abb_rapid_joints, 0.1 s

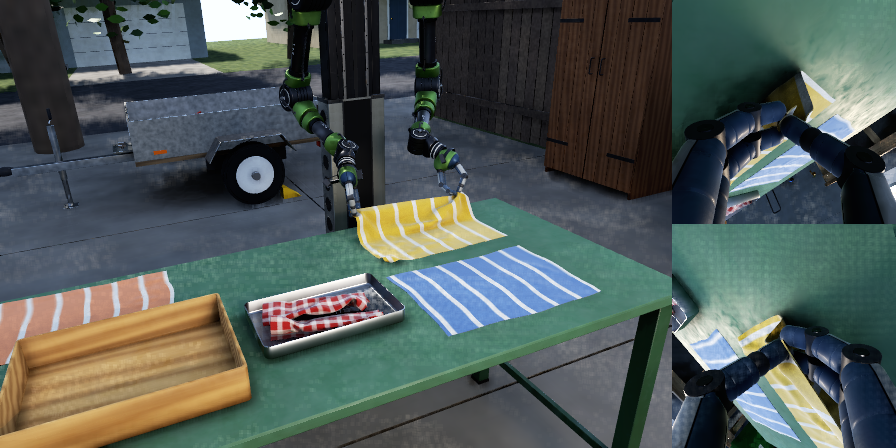R joints -12 -28 96 -96 -33 -63, 417 -242 87, 58 -11 -81, -71 43 -56, 0, tips 0 -5 142, 12 6 144, -12 8 145. L joints -38 -23 94 -80 -60 -52, 420 143 88, 62 -1 -78, 60 65 47, 0, tips 0 6 142, 12 -7 145, -12 -7 145. Torso joints 797. Base. Camera 1778 -847 673, -86 34 -39, 39 92 -5
T_ROB_R: MoveAbsJ [-12.3,-27.9,96.1,-95.9,-33.3,-63.0], vmax, fine, tool0;
T_ROB_R: g_MoveTo 0.0;
T_ROB_R: Set_thumb [0.0,-4.9,141.9];
T_ROB_R: Set_index [11.5,5.8,144.3];
T_ROB_R: Set_middle [-11.5,7.6,145.0];
T_ROB_L: MoveAbsJ [-37.7,-22.8,93.6,-80.4,-60.0,-52.1], vmax, fine, tool0;
T_ROB_L: g_MoveTo 0.0;
T_ROB_L: Set_thumb [0.0,5.9,142.0];
T_ROB_L: Set_index [11.5,-7.1,144.6];
T_ROB_L: Set_middle [-11.5,-6.5,144.6];
Set_torso [797.1];
Set_base [0.0,0.0,0.0];

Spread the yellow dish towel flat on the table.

T_ROB_R: MoveAbsJ [-15.0,-28.8,90.0,-103.8,-36.9,-51.9], vmax, fine, tool0;
T_ROB_R: g_MoveTo 0.5;
T_ROB_R: Set_thumb [0.0,1.2,138.9];
T_ROB_R: Set_index [11.5,1.2,143.0];
T_ROB_R: Set_middle [-11.5,1.1,142.3];
T_ROB_L: MoveAbsJ [-42.5,-23.1,87.6,-82.5,-63.0,-44.8], vmax, fine, tool0;
T_ROB_L: Set_thumb [0.0,-0.5,139.0];
T_ROB_L: Set_index [11.5,-0.9,142.1];
T_ROB_L: Set_middle [-11.5,-1.0,142.4];
